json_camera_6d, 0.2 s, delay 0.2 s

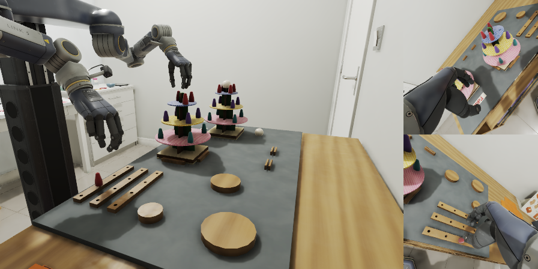R -234 24 608, 1 95 30, 84 16 -53, 23, tips 15 28 124, 24 66 125, 7 66 125, -9 40 66, -21 39 59. L -94 -204 1008, 0 95 30, -74 -20 65, 52, tips 15 -13 125, 23 -80 126, 6 -81 126, -10 -40 66, -21 -39 60. Base. Camera 326, 0 -95 -30
{"right": {"position": [-0.234, 0.024, 0.608], "rotation": [0.550, -0.253, 0.796, 0.835, 0.159, -0.526], "gripper": 0.023, "thumb": [0.015, 0.028, 0.124], "index": [0.024, 0.066, 0.125], "middle": [0.007, 0.066, 0.125], "ring": [-0.009, 0.040, 0.066], "little": [-0.021, 0.039, 0.059]}, "left": {"position": [-0.094, -0.204, 1.008], "rotation": [-0.676, 0.222, -0.703, -0.737, -0.201, 0.645], "gripper": 0.052, "thumb": [0.015, -0.013, 0.125], "index": [0.023, -0.080, 0.126], "middle": [0.006, -0.081, 0.126], "ring": [-0.010, -0.040, 0.066], "little": [-0.021, -0.039, 0.060]}, "base": [0.000, 0.000, 0.000]}

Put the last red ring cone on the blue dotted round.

{"right": {"position": [-0.259, 0.074, 0.600], "rotation": [0.623, -0.230, 0.747, 0.782, 0.181, -0.596], "gripper": 0.023, "thumb": [0.015, 0.028, 0.124], "index": [0.024, 0.066, 0.125], "middle": [0.007, 0.066, 0.125], "ring": [-0.010, 0.040, 0.066], "little": [-0.022, 0.039, 0.059]}, "left": {"position": [-0.094, -0.204, 1.008], "rotation": [-0.676, 0.222, -0.703, -0.737, -0.201, 0.645], "gripper": 0.052, "thumb": [0.015, -0.014, 0.125], "index": [0.023, -0.081, 0.126], "middle": [0.006, -0.081, 0.126], "ring": [-0.010, -0.040, 0.067], "little": [-0.021, -0.039, 0.060]}, "base": [0.000, 0.000, 0.000]}
